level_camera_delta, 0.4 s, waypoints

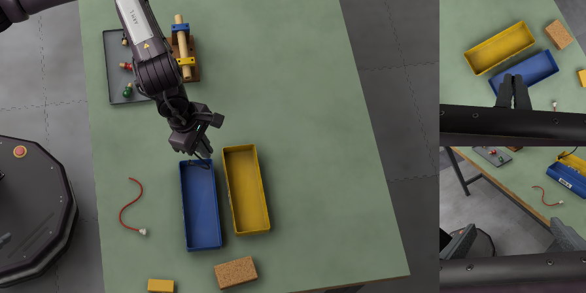R -427 1516 450, 51 59 63, 83 -13 -55, 110. L 57 1502 632, 39 90 -19, -43 0 -90, 4. Camera 1764, 5 92 39, 100 -6 0

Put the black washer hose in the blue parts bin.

R500500500500500500500 L518502492500498499501
